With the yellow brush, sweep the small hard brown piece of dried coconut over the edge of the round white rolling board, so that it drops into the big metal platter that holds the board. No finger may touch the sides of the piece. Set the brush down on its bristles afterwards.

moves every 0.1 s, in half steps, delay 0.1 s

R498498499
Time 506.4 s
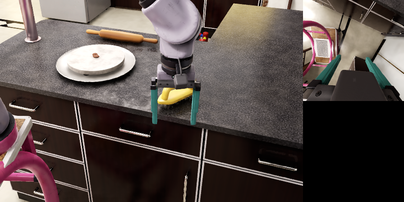C534 R512627420500600500600500496080e439499424

R499500513500504500500
R502502539500510500500
R504506568500518500500
R508510588500522500500
R508512600500524500500
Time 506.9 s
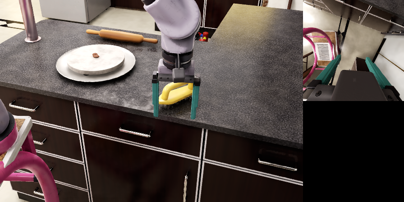C534 R513628430500600500599500487080e440500427

R509512606501526498500
R508510603501526498500
R508512603500524500500
R510512604500524500500
R508512603500524500500
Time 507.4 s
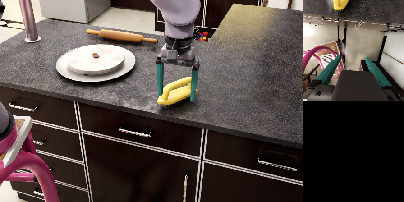C534 R516632457500600499594500465080e444503440

R508510603501526498500
R508512603503526499500
R507512605503524499500
R508512603500524500500
R508512603500524500500
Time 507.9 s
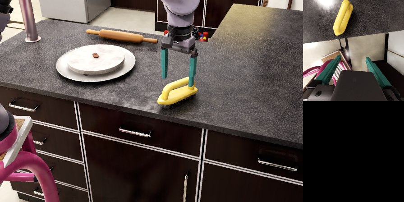C534 R519636485500600500583500445080e448510455

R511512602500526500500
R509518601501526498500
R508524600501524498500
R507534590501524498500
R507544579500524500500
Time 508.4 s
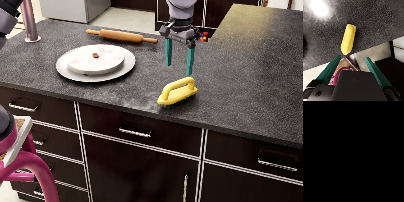C534 R521641511500600500569500428080e450520472

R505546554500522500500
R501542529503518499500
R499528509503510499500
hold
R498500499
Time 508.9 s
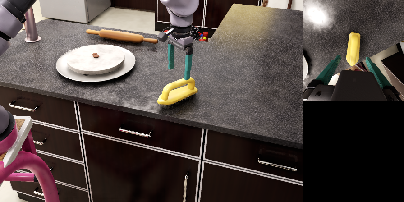C534 R522652522499600500557500418080e454531483

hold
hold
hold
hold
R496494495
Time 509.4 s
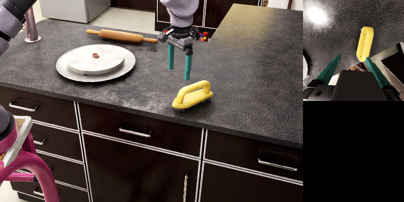C534 R522652522500600500557500418080e454531483

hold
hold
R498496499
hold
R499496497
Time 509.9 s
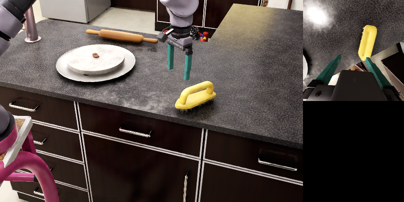C534 R522652521500600500557500418080e453531482

R516500489500502500500
R537504480
R559510472500504500500
R567512470
R556532473501504498500
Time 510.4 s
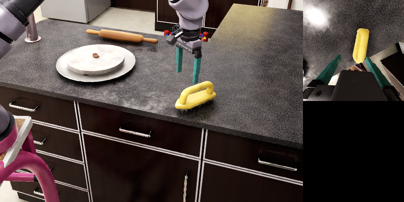C534 R533654517499600500555500417080e460536481

R535548481501502498474
R514554492500502500500
R502546497500502500500
R498532499
R497520498
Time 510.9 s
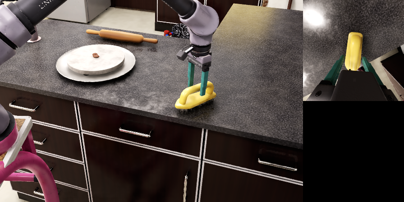C534 R538666514499600500554500416054e466544481

R498508499
hold
hold
R497496498500500500460
R497496498500500500460
